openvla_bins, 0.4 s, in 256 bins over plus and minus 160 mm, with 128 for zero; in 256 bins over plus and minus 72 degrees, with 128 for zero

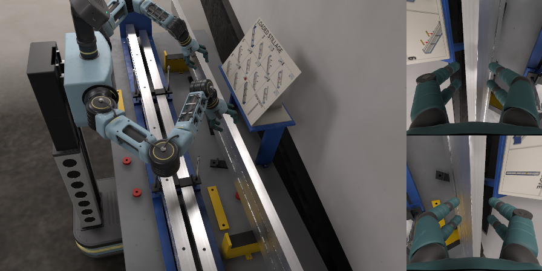R 92 -54 1324, 44 49 75, 86 -48 -19, 49, tips 19 -32 131, 19 33 131, -19 33 131, -19 -33 131. L -18 -358 1591, 44 49 75, -86 48 19, 49, tips 19 32 131, 19 -33 131, -19 -33 131, -19 32 131. Base. Camera 1265, 8 -67 -74

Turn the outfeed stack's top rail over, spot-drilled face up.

146 124 130 118 103 150 133 128 126 128 128 130 128 128 130 128 128 126 128 146 123 131 119 102 149 136 128 130 128 128 126 128 128 126 128 128 130 128 128 128 128
